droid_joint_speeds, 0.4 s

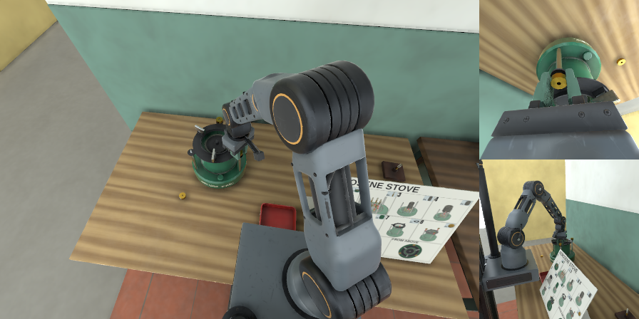R joints -34 32 108 0 40 157, 422 248 191, -1 0 -100, -84 54 0, 24. Torso joints 587. Base. Head 9 58. Camera 8 177 820, 52 8 -85, 16 -99 0

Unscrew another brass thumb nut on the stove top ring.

[0.00, 0.00, 0.00, 0.00, 0.00, -0.18, 1.00, 0.000, 0.000, 0.000, 0.000, 0.00, 0.00]
